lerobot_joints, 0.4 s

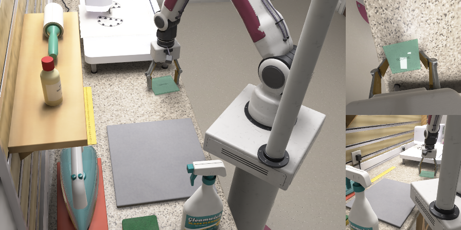R joints 8 41 116 0 23 28, 469 -63 759, 0 0 -100, 58 81 0, 99. Camera -210 1021 1719, 37 -65 -66, -84 -55 6
{"j1.pos": 8.0, "j2.pos": 40.7, "j3.pos": 116.0, "j4.pos": 0.0, "j5.pos": 23.3, "j6.pos": 27.8, "grip.pos": 69}

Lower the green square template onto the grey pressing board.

{"j1.pos": 1.1, "j2.pos": 32.0, "j3.pos": 123.6, "j4.pos": -0.1, "j5.pos": 24.3, "j6.pos": 36.3, "grip.pos": 61}
